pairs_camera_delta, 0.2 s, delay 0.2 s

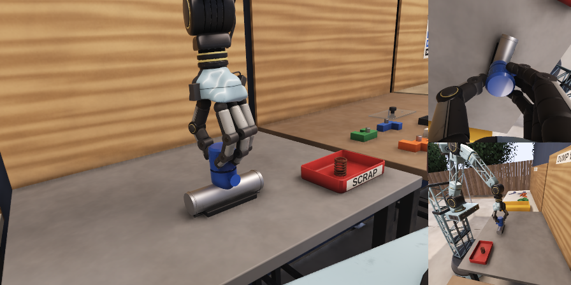R 15 21 636, 10 96 28, 73 12 -67, 50, tips 0 -36 175, 30 21 177, 0 37 178, -30 20 177. Camera 329, -9 -95 -30

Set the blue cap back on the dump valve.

position x=+0 y=+0 z=+0 rotation rx=+1.8 ry=+20.5 rz=+5.3 grip=-15 thumb thumb_x=+0 thumb_y=+29 thumb_z=-10 index index_x=+0 index_y=-14 index_z=-5 middle middle_x=+0 middle_y=-21 middle_z=-6 ring ring_x=+0 ring_y=-8 ring_z=-3
